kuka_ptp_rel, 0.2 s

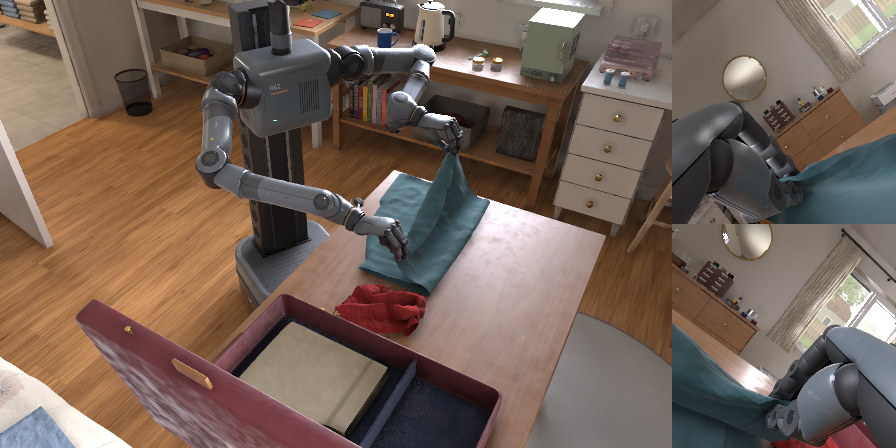R joints 58 41 -54 74 -154 16 -136, 758 -12 84, 58 31 -76, 67 35 66, 2, tips 16 34 124, 24 51 125, 6 54 127, -13 48 121. L joints 3 84 -26 139 -9 -78 97, 531 328 171, 57 27 -78, -70 -34 -63, 0, tips 17 -35 124, 24 -51 125, 6 -50 126, -13 -48 121. Torso joints 526. Base. Camera 1647 -700 1054, -69 38 -62, 49 87 -2

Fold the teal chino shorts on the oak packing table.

R: PTP_REL {A1 -2.96, A2 -0.22, A3 2.46, A4 1.27, A5 -1.53, A6 -0.80, A7 -1.23}
R: GRIP(0.0)
L: PTP_REL {A1 -2.41, A2 -1.39, A3 -2.96, A4 1.55, A5 -6.76, A6 -2.18, A7 2.20}
SET_torso({t1 1.6})
